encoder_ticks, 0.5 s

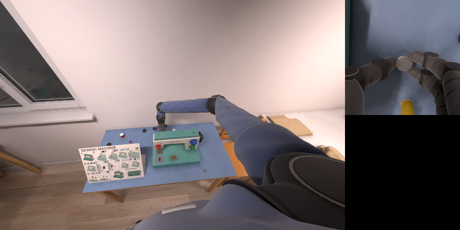R joints 64 27 -94 73 -67 -17 136, 797 -169 776, 0 0 -100, 100 -6 0, 20, tips 0 -22 176, 15 21 178, -15 20 178. Torso joints 927. Base. Head -20 45. Camera 135 -34 1745, 66 -24 -71, -34 -94 0
2775,2360,978,2874,1282,1852,3596,20,0,-22,176,15,21,178,-15,20,178,927,0,0,2048,1820,2559

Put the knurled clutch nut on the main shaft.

2780,2364,982,2884,1271,1852,3603,5,0,-13,173,15,15,176,-15,14,176,927,0,0,2048,1821,2559
